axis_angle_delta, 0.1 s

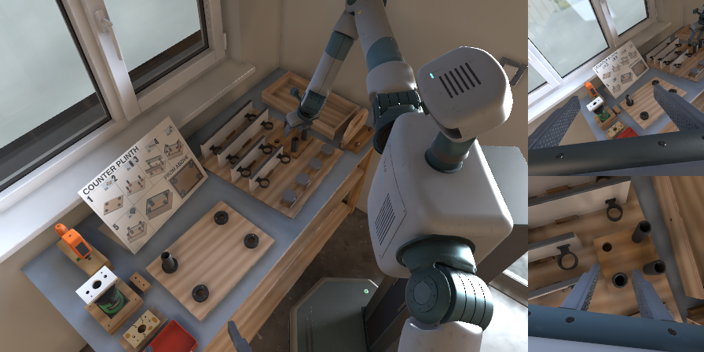R 303 -603 135, 21 -35 -91, -86 -52 0, 56. L 506 321 546, 44 -80 -41, -90 -38 -21, 128. Base. Camera 383 482 1205, 2 -62 -78, -100 -4 0

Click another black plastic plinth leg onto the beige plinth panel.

right position: -0.7 -0.9 -0.4; rotation: -0.25 0.83 -0.49 0.4
left position: 0.0 -0.1 0.0; rotation: 0.45 -0.88 -0.18 0.1
base: 0.0 0.0 0.0
